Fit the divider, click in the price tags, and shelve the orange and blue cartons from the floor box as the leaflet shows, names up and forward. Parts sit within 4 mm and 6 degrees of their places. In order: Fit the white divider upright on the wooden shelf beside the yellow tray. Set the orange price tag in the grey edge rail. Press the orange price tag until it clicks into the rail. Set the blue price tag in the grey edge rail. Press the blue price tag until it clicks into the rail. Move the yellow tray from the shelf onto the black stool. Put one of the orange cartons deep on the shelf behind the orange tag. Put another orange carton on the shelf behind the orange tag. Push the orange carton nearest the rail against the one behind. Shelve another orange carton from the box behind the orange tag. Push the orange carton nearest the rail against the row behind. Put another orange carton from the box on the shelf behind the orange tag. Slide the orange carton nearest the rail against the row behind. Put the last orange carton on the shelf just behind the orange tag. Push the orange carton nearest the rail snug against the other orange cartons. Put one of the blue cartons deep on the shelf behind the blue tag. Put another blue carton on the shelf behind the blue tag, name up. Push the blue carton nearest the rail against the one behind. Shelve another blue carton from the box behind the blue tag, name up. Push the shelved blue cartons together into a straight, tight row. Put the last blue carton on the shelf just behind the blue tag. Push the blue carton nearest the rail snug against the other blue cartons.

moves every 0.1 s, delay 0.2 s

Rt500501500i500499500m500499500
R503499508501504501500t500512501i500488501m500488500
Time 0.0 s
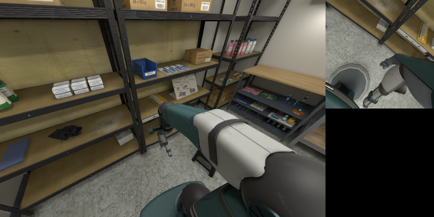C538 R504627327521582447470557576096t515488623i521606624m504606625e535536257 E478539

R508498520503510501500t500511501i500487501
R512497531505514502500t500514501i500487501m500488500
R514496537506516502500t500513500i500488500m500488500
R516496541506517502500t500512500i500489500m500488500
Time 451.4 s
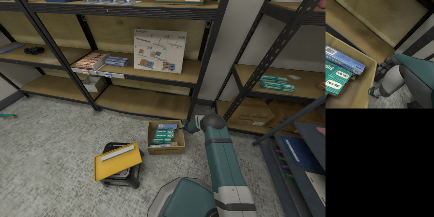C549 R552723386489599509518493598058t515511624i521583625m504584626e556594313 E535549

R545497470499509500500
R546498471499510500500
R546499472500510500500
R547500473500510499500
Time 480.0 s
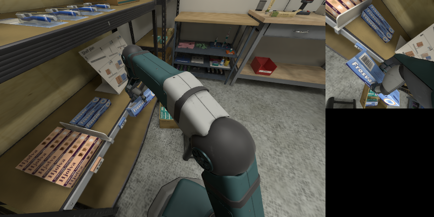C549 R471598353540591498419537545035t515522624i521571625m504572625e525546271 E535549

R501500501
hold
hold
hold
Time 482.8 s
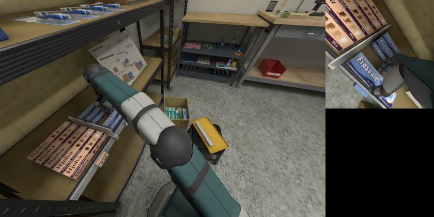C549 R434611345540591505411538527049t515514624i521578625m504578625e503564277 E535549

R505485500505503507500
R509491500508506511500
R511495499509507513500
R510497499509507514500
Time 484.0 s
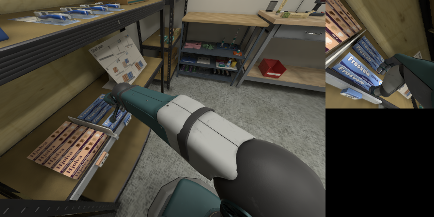C549 R443604346495594533417477551049t515514624i521578625m504578625e530537254 E535549

R505500500
R502500501501501502500
R500500501
hold
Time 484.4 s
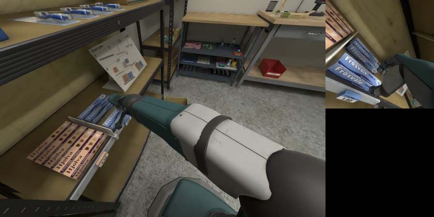C549 R444604346486591539422465552049t515514624i521578625m504578625e533536251 E535549

hold
R496508503500502504500
R493515506501503509500
R492519507501504511500
R492516506500504510500
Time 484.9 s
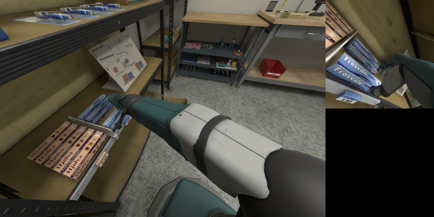C549 R443606347483590540425462554049t515514624i521578625m504578625e531537253 E535549

R489511505500502506500
R486503504
R484500504500499501500
R484500504500498500500t501501501
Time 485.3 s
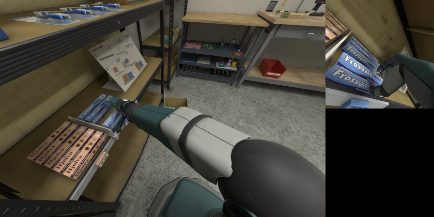C549 R439611349474587541432453556049t515514624i521578625m504578625e528539257 E535549

R484500503t501502501
R484500503
R484500504500499500500
R486500504501499500500t501502500
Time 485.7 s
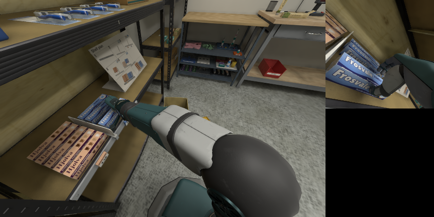C549 R431611351473588540431453555048t515515625i521578625m504578625e524541260 E535549

R491500502
hold
R499500499500500500500
hold
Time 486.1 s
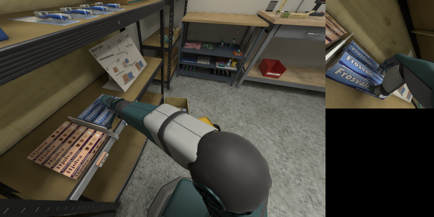C549 R427611352472587540430453554048t515516625i521578625m504578625e521543261 E535549

R500500500
Rt501501499
R500499500t500495499i500505500m500505500
R499494498503497495500t500494499
R497488497506494490500
R496484496507492488500t500497500m500502500
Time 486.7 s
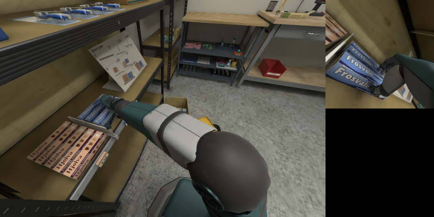C549 R427611352474587541428454552054t515513624i521582625m504581625e521543261 E535549

R496484496507491487500t500499501
R495484496508490486500
R494485497508490487500
R493487498508490487500
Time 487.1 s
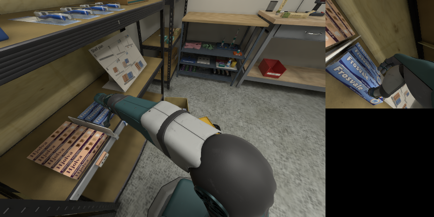C549 R425604351485586548414465536058t515510624i521583625m504583625e521542260 E535549

R492489499508490487500
R490492500508489487500
R489494501508489487500
R487495503507489488500
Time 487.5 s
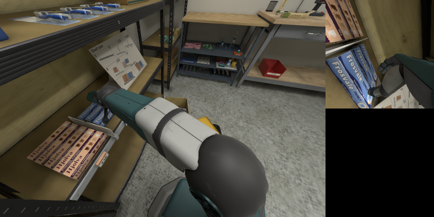C549 R422599351494582557404480519058t515510625i521583625m504583625e519544261 E535549

R486497504507489488500
R484501506508489488500
R482503508508489488500
R480506510507489488500
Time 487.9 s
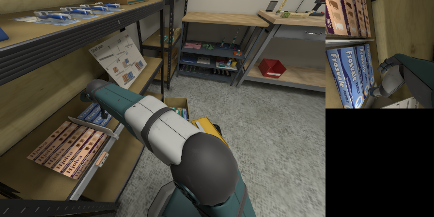C549 R416598353498576565400497501058t515510625i521583625m504583625e513548264 E535549

R479508511507488488500
R478509512508488489500
R477510513508488489500
R478511512507488490500
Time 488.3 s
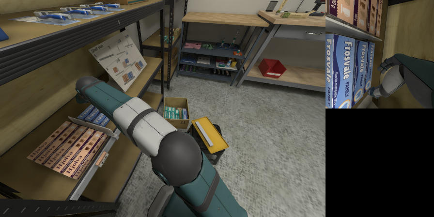C549 R406601359499568574403518482058t515510625i521583625m504583625e504559271 E535549

R480513511506489491500
R488515507504493494500
R495519504502497497500
R500515501
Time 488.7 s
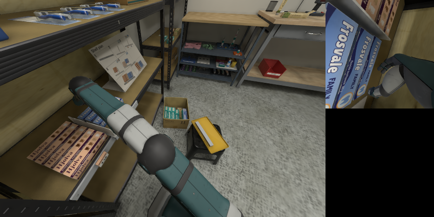C549 R400606362497563578409531472058t515510625i521583625m504583625e495574277 E535549

R502511500
R504505498
R505502498
R505500498
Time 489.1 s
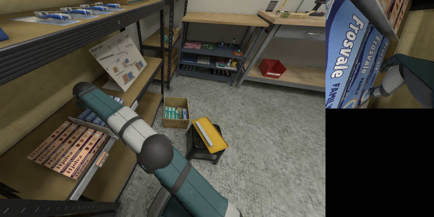C549 R400611363497562578409531472058t515510625i521583625m504583625e495572276 E535549

R505500498
R504500498
R502499499
Ri500499500
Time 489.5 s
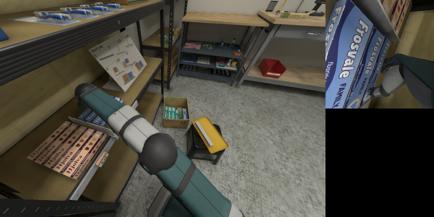C549 R402611362497562578409531472059t515510625i521584625m504583625e497569275 E535549

hold
R496496501
R494490502
R495481501
R498475500
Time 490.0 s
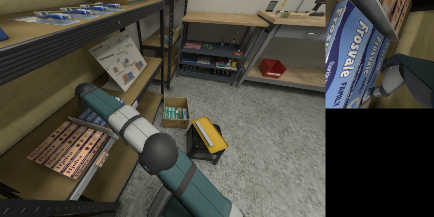C549 R401610362497562578409531472058t515510625i521583625m504583625e496571276 E535549

R500482500
hold
hold
hold
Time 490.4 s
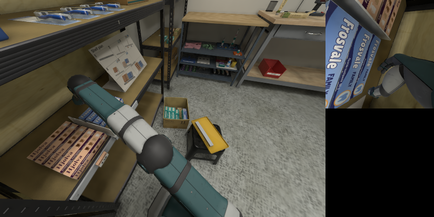C549 R400603362497562578409531472058t515510625i521583625m504583625e495573277 E535549

hold
R498500499498504505500
R496500498495509509500
R496501497493511511500
R496501497492511512500
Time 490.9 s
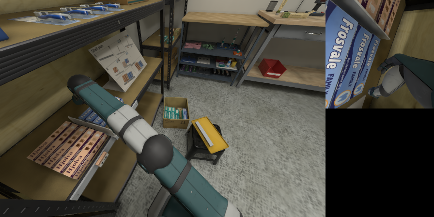C549 R400603362498564577407526475058t515510625i521583625m504583625e495572276 E535549

R495501496492511512500
R495502497492511512500
R495502497492511513500
R496501497492511513500
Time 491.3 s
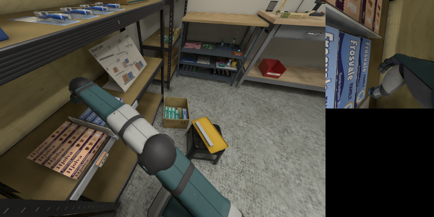C549 R398604361498572569401507489058t515510625i521583625m504583625e496570275 E535549

R496501497491510512500
R496502497491510512500
R496501497492510512500
R497501497493508511500
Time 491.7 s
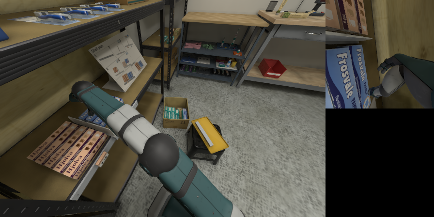C549 R396605359494580560401489506058t515510625i521583625m504583625e498567274 E535549

R498504498495506508500
R499507499497503504500
R499508500
R500508500
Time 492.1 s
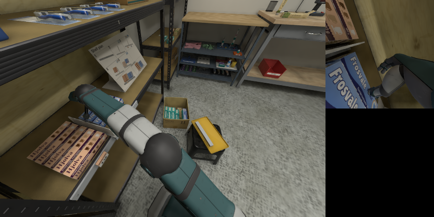C549 R395607358488584553405476518058t515510625i521583625m504583625e498565273 E535549

R500506500500500500500
R498505501
R497505501t502499500
hold
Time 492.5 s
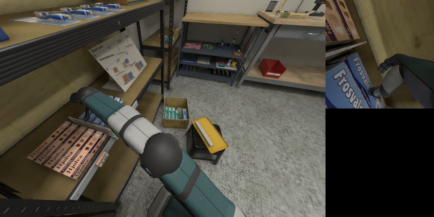C549 R394608358488584553405475518057t513511625i521583625m504583625e498566274 E535549

R497505500
R496504500t503500500
Rt504500500
R498503500
